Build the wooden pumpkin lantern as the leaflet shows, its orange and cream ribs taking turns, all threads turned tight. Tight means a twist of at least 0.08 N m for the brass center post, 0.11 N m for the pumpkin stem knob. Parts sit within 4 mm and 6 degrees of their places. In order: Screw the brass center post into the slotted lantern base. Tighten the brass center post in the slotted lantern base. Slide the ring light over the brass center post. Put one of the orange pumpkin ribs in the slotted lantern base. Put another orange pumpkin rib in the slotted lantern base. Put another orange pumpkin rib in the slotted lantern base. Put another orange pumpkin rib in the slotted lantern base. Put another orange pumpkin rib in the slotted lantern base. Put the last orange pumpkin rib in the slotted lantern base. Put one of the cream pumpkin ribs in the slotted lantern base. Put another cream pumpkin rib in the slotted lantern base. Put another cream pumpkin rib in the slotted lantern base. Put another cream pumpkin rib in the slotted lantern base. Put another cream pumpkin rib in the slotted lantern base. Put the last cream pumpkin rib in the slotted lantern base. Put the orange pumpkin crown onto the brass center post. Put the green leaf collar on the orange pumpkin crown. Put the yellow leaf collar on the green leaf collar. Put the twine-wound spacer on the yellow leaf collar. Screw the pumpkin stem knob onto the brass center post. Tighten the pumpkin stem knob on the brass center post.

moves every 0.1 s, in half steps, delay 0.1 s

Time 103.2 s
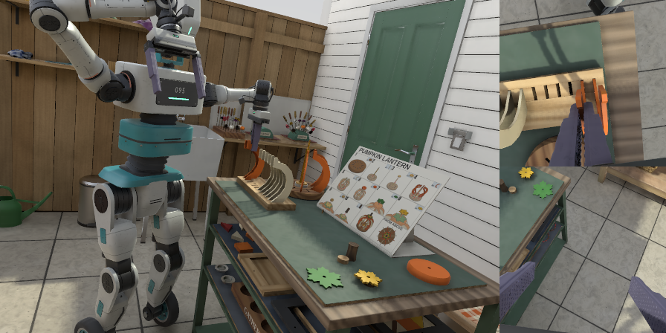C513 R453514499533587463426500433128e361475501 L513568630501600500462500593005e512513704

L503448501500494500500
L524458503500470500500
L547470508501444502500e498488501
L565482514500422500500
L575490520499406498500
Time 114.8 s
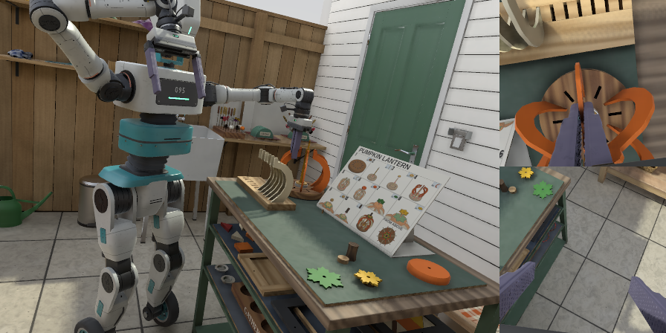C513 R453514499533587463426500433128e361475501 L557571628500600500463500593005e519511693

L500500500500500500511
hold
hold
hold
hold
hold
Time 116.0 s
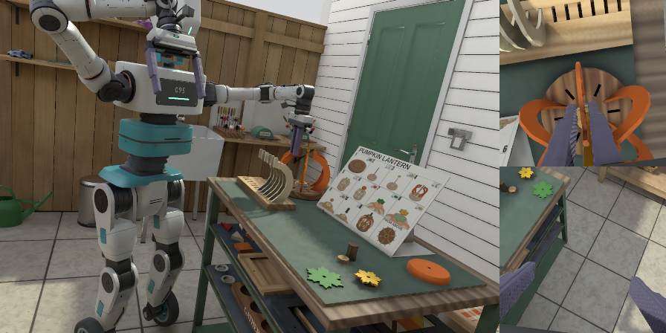C513 R453514499533587463426500433128e361475501 L557565628500600500463500593016e519509693

L474454475
L449478452
L430496432
L418510423500498500500e512484462
L415518422e513482455
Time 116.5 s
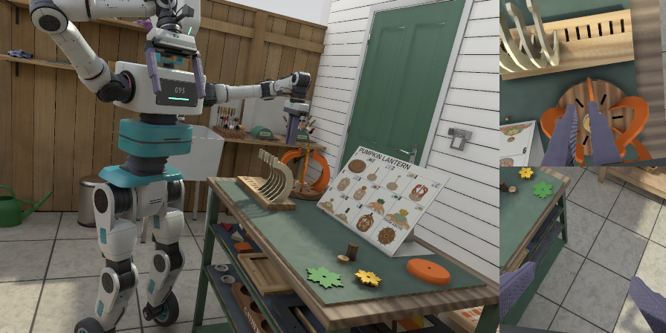C513 R453514499533587463426500433128e361475501 L547556619501600500463500593016e521505688

L419520424e515488450
L431520434e513490451
L444518448
L468510472
hold
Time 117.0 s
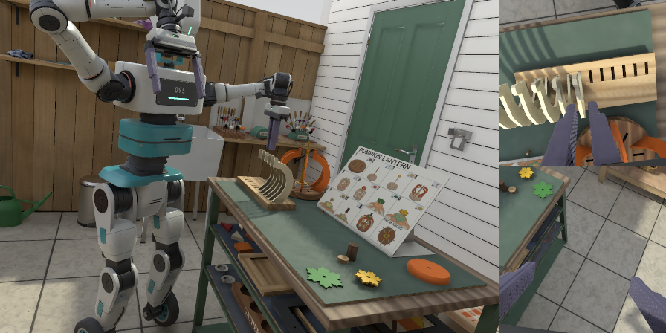C513 R453514498533587463425500433128e361475501 L527561600501600501462500593016e525501675

L500500500
hold
L502504499
L502520499
L500538500
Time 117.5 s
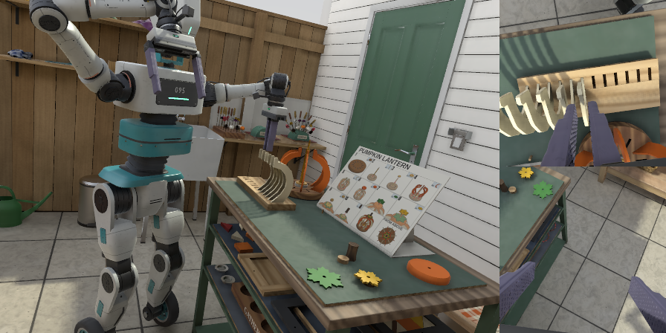C513 R453514499533587463426500433128e361475501 L526561599501600500463500593016e525501674

L498544501
L500538500
L500526500
L500512500
L500504500
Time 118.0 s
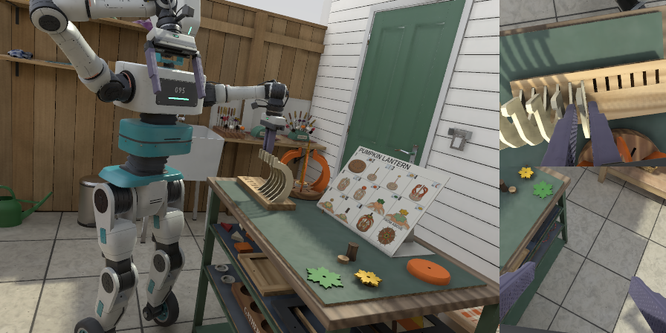C513 R453514499533587463426500433128e361475501 L526571599500600500463500593016e526505674

hold
L500500500500498500484
hold
L500500500500500500500
hold
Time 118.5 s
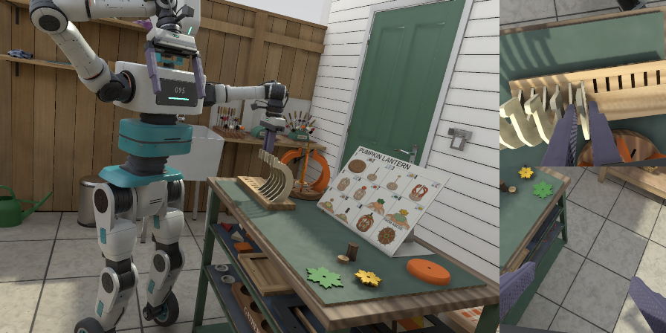C513 R453514499533587463426500433128e361475501 L526571599501600500462500592016e526506674

hold
hold
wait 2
L500478500
L500458500
L500448500e495474494
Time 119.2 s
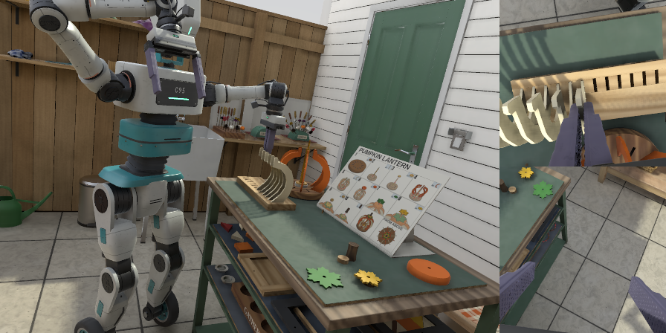C513 R453514499533587463426500433128e361475501 L526568599501600500462500592005e526505674

L501442502e493472499
L514432518500498500500e491476509
L530422536502494499500e489480523
L542414553500492500500e486480530
L550410560500490500500
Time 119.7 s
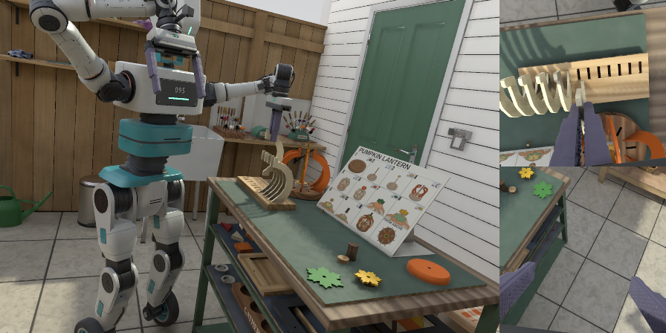C513 R453514499533587463426500433128e361475501 L530550604501600500459500591005e523499676

L558410565502488499500e483478529
L562414569504488498500e477460525
L570422572503488496500e470448524
L576428574501486497500e469448518
L585438574501484497500e477458503
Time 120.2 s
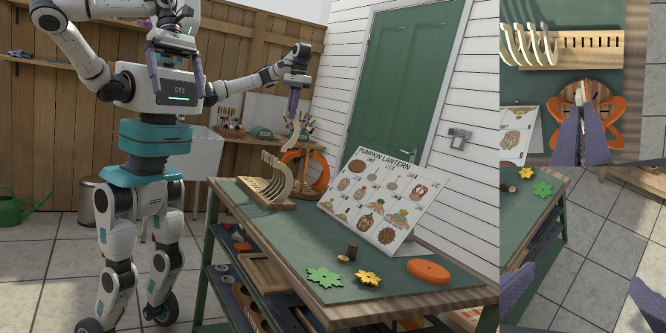C513 R452514499533587463426500433128e361475501 L547526623501600500450500586005e517490685

L591450573503484496500e486466489
L595464568503486496500e498474474
L596480561503484496500e506486463
L592504550503484496500e514496457
L584524538503484496500
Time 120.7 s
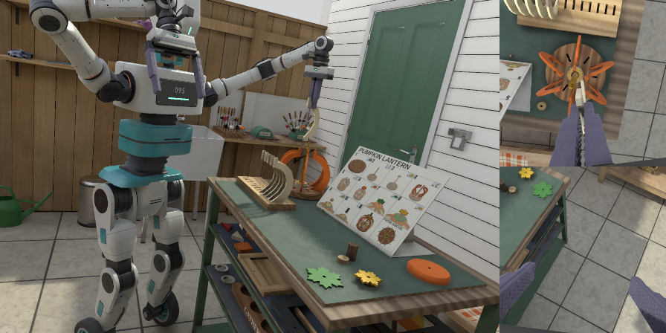C513 R452514499533586463426500433128e361475501 L571516641501600500437500578005e515482681

L567550526503484496500
L549574518502484499500
L531596513500486500500
L515608508500488500500
L500612504500488500500
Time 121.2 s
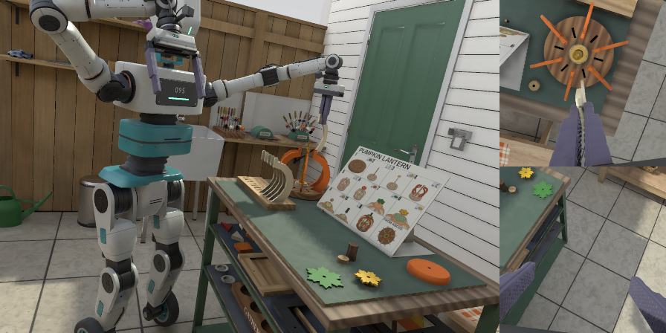C513 R453514498533587463426500433128e361475501 L585534648501600501427500568005e520489677

L491610500497488499500
L487602497497490499500e497538542
L488588499498494501500e497528529
L493558499e498518514
L497532499
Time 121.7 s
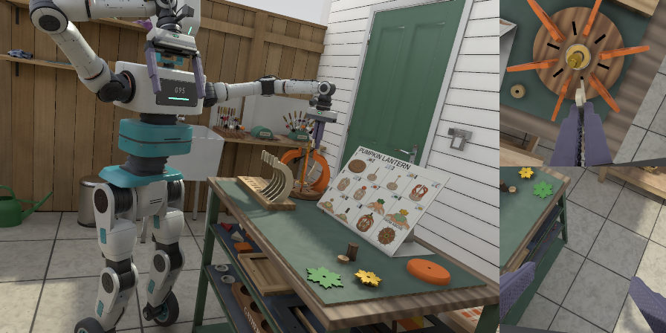C513 R453514499533587463426500433128e361475501 L582562648501600501421500562005e520501688

hold
L500502500
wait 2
L498506501
L498514501
L500518500
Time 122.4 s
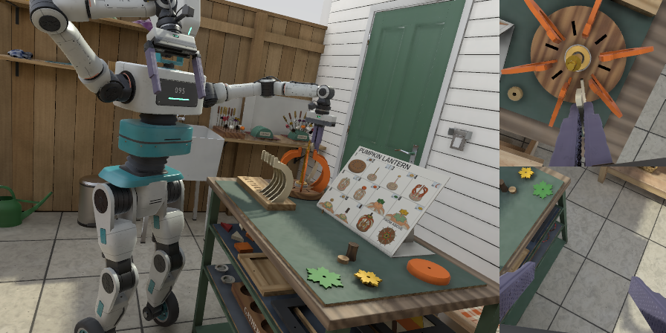C513 R453514499533587463426500433128e361475501 L582564648501600500422500562005e519502689

L500518500
L500526500
L500536500
L501538502499498503500
hold
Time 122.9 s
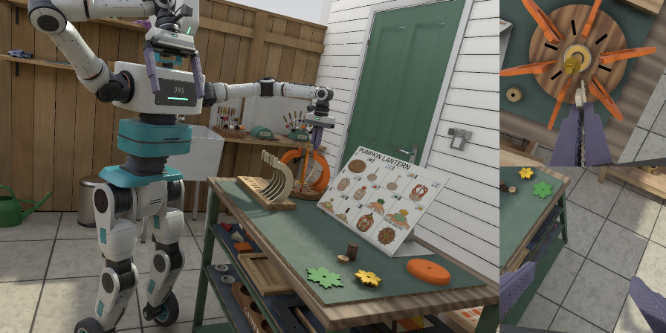C513 R452514499534586463426500433128e361475501 L582566647502600501422501562005e520503689

hold
hold
L499508503500500500500
L499482503
L502476504496500502500
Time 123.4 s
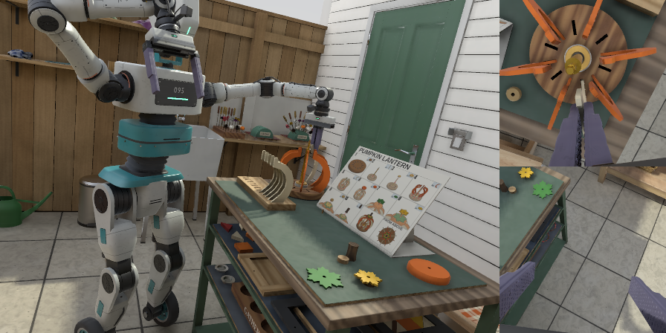C513 R452514498534586463425500433128e361475501 L582566647502600501421501561005e520503690

L501482502497502504500
L503500501499502503500
L502508499
L500506500
hold
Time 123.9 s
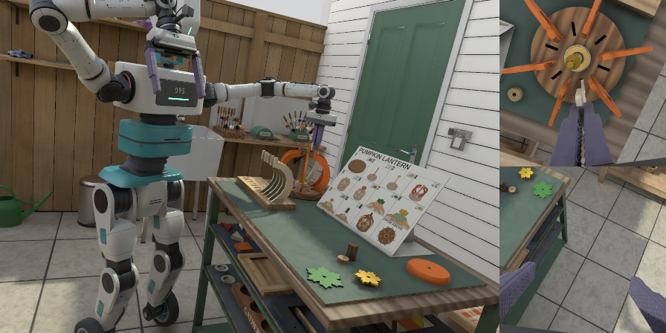C513 R453514498533587463426500433128e361475501 L582564648500600500422500562005e520503689

L500500500
hold
hold
hold
L500504500
L502508499
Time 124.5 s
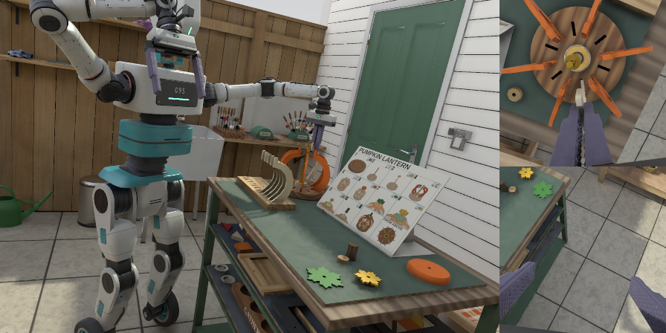C513 R453514499533587463426500433128e361475501 L582564648500600500422500562005e520503689

L502516499
L500522500
L500528500
L500528500e499504503
L500518500e500498500
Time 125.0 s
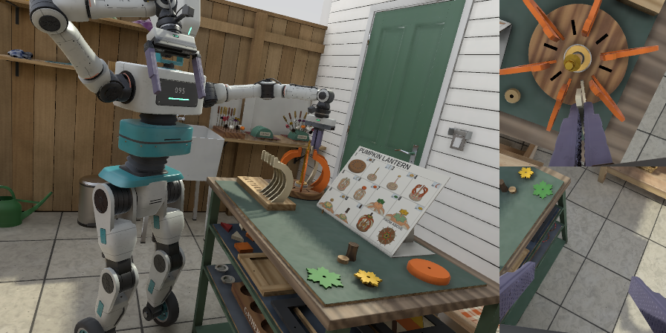C513 R453514499533587463426500433128e361475501 L582569648500600499422501562005e520505690

hold
hold
hold
L501506502498500501511
hold
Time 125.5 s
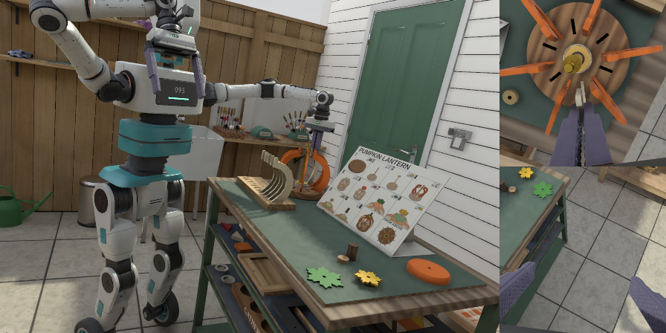C513 R452514498533587463426500433128e361475501 L582570648500600500422500562005e520504690

hold
hold
hold
L500500500500500500500
hold
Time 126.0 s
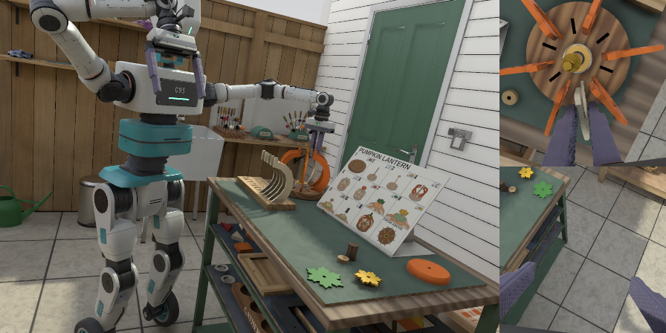C513 R453514499533587463426500433128e361475501 L583571648500600499422500562016e520504690

hold
hold
hold
hold
hold
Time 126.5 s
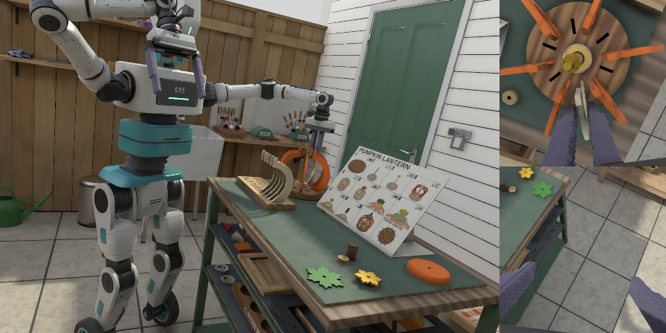C513 R453514499533587463426500433128e361475501 L583571648500600499422500562016e520504690

L500476500
L500450500
L499434498
L496432497500494500500
L482434487500472500500
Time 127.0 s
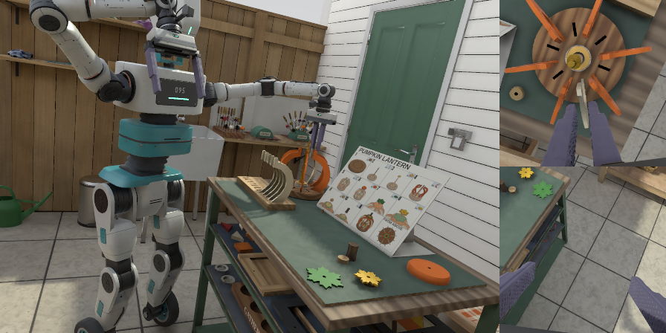C513 R452514499533587463426500433128e361475501 L582560648500600499421501561016e520502689

L465436471500446500500e492470497
L448444455501424502500e488468499
L438454444501410502500e492474497
L432474436501404502500e494480496
L429490431498402501500e496482493
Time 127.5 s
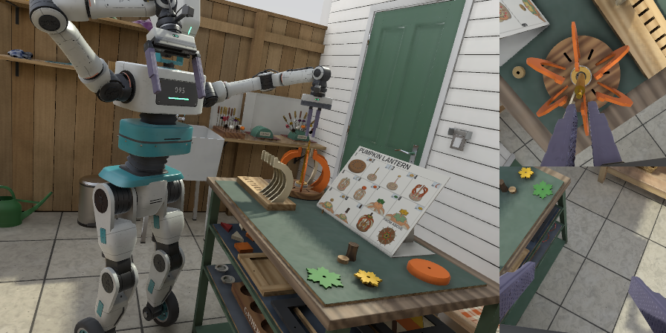C513 R452514499533587463426500433128e361475501 L570545637501600500400501503016e518495689

L427506427498402501500e498482487
L425516424499402503500e501482479
L423524420499400503500e504482473
L423532420498398501500e503480467
L427536423498400501500e502476461
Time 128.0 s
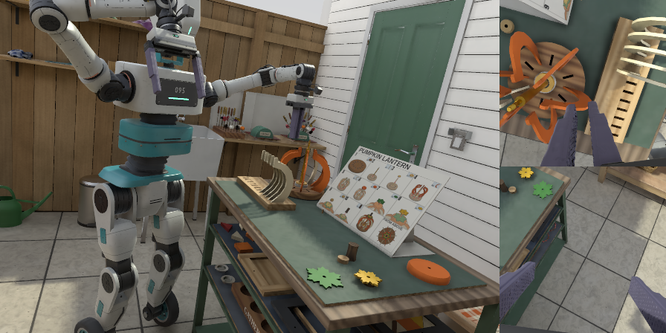C513 R453514499533587463426500433128e361475501 L550548616501600501438501422016e517490684

L431536425496404502500
L436536432496410502500e511494456
L441536438498416501500
L450532447498428501500
L460524457496444502500
